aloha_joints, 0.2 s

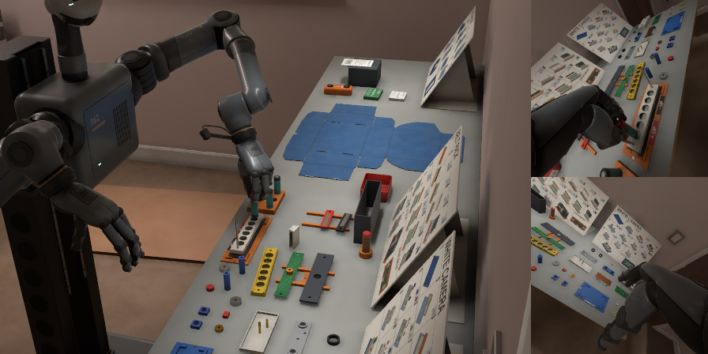R joints -21 66 58 131 84 -96 16, 381 -472 1110, 0 0 -100, 100 0 0, 96, tips 17 -13 122, 29 106 123, 6 107 125, -18 107 121. L joints 88 77 -90 122 -104 41 -145, 465 70 935, 0 0 -100, -79 61 0, 9, tips 16 -33 123, 25 -60 125, 6 -57 124, -13 -42 57. Torso joints 613. Base. Camera 983 -1344 1789, -29 83 -47, 95 31 -3
[1.543, 1.348, -1.571, 2.134, -1.822, 0.719, -2.524, 0.09, 0.016, -0.033, 0.123, 0.025, -0.060, 0.125, 0.006, -0.057, 0.124, -0.013, -0.042, 0.057, -0.369, 1.148, 1.013, 2.288, 1.460, -1.673, 0.281, 1.00, 0.017, -0.013, 0.122, 0.029, 0.106, 0.123, 0.006, 0.107, 0.125, -0.018, 0.107, 0.121, 0.613, 0.000, 0.000, 0.000]

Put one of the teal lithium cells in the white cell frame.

[1.516, 1.371, -1.574, 2.146, -1.840, 0.667, -2.519, 0.00, 0.018, -0.047, 0.119, 0.024, -0.052, 0.122, 0.006, -0.052, 0.121, -0.013, -0.041, 0.057, -0.369, 1.148, 1.014, 2.289, 1.461, -1.674, 0.282, 1.00, 0.017, -0.013, 0.122, 0.029, 0.106, 0.124, 0.006, 0.107, 0.125, -0.018, 0.107, 0.121, 0.613, 0.000, 0.000, 0.000]
